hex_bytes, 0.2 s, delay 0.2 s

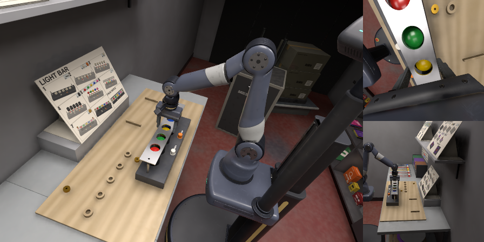R 38 643 720, 0 100 0, -96 0 29, 68. Base. Camera 795, 11 63 77, 99 -17 0

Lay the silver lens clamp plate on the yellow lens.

8027FF85D800800800850800800800
